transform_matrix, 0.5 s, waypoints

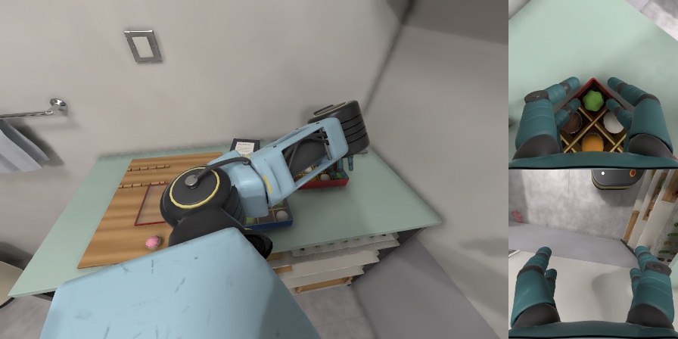R 484 -204 243, 0 0 -100, 0 100 0, 112, tips 19 -66 131, 19 66 131, -19 66 131, -19 -66 131. L 572 428 59, 28 -47 -84, -86 -50 0, 38, tips 19 27 131, 19 -27 131, -19 -28 131, -19 28 131. Base. Head 70 44. Camera 84 78 559, 25 67 -70, 94 -35 0
right matrix: -1.000 0.001 -0.003 0.484 0.001 1.000 -0.001 -0.204 0.003 -0.001 -1.000 0.243; gripper: 0.112; thumb: 0.019 -0.066 0.131; index: 0.019 0.066 0.131; middle: -0.019 0.066 0.131; ring: -0.019 -0.066 0.131
left matrix: 0.421 -0.864 0.276 0.572 -0.725 -0.503 -0.471 0.428 0.546 -0.002 -0.838 0.059; gripper: 0.038; thumb: 0.019 0.027 0.131; index: 0.019 -0.027 0.131; middle: -0.019 -0.028 0.131; ring: -0.019 0.028 0.131
base: 0.000 0.000 0.000
head: 1.215 0.771

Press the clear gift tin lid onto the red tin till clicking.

right matrix: -1.000 0.001 -0.001 0.484 0.001 1.000 0.000 -0.204 0.001 0.000 -1.000 0.244
left matrix: 0.076 -0.996 0.036 0.524 -0.968 -0.082 -0.239 0.496 0.241 -0.017 -0.970 0.151; index: 0.019 -0.028 0.131; middle: -0.019 -0.027 0.131; ring: -0.019 0.028 0.132
head: 1.212 0.771
